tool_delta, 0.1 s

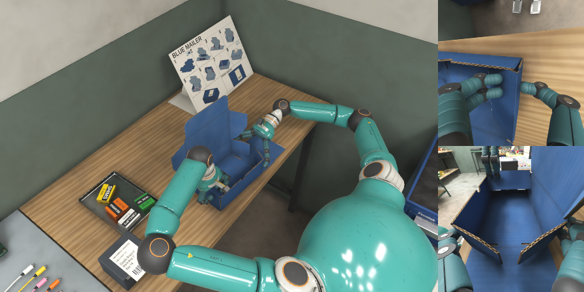R 94 1001 934, -62 39 -68, -74 -2 67, 126, tips 0 -90 135, 12 88 137, -12 83 140. L -15 991 740, 18 97 18, -66 25 -70, 25, tips 0 21 129, 12 -21 131, -12 -20 130. Base. Camera 1053, 0 72 70, 100 0 0

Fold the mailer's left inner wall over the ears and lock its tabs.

R500500501t500499500i500501499m500500501 L500504507481500500501t500501500m500500501 B500500500
